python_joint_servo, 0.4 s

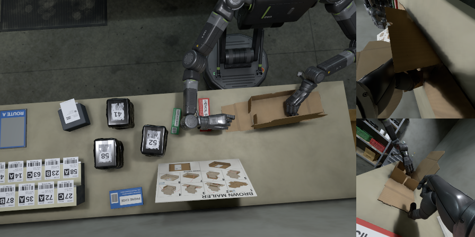R joints 61 36 -32 44 117 -98 -88, 550 -265 68, 0 56 -83, 0 83 56, 27, tips 17 18 106, 16 76 108, 6 43 74, -10 40 66, -22 39 60. L joints 59 44 -73 115 22 -49 -14, 536 101 26, 76 20 -62, -22 97 4, 0, tips 16 -42 123, 21 -54 126, 6 -52 124, -12 -50 120, -27 -51 108. Torso joints 266. Base. Camera 722 -518 1339, -15 1 -99, 7 100 0
right.servo_j([1.066, 0.631, -0.557, 0.771, 2.047, -1.711, -1.544])
right.gripper.move(0.027)
right.move_thumb(0.017, 0.018, 0.106)
right.move_index(0.016, 0.076, 0.108)
right.move_middle(0.006, 0.043, 0.074)
right.move_ring(-0.010, 0.040, 0.066)
right.move_little(-0.022, 0.039, 0.060)
left.servo_j([1.030, 0.764, -1.275, 2.000, 0.378, -0.849, -0.245])
left.gripper.move(0.000)
left.move_thumb(0.016, -0.042, 0.123)
left.move_index(0.021, -0.054, 0.126)
left.move_middle(0.006, -0.052, 0.124)
left.move_ring(-0.012, -0.050, 0.120)
left.move_little(-0.027, -0.051, 0.108)
torso.move(0.266)
base.move(0.000, 0.000, 0.000)

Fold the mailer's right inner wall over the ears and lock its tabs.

right.servo_j([1.063, 0.641, -0.590, 0.831, 1.989, -1.676, -1.512])
right.move_thumb(0.016, 0.018, 0.105)
right.move_little(-0.021, 0.039, 0.060)
left.servo_j([1.023, 0.757, -1.284, 1.986, 0.381, -0.847, -0.245])
left.move_thumb(0.021, -0.080, 0.100)
left.move_index(0.019, -0.027, 0.112)
left.move_middle(0.005, -0.042, 0.119)
left.move_ring(-0.011, -0.048, 0.119)
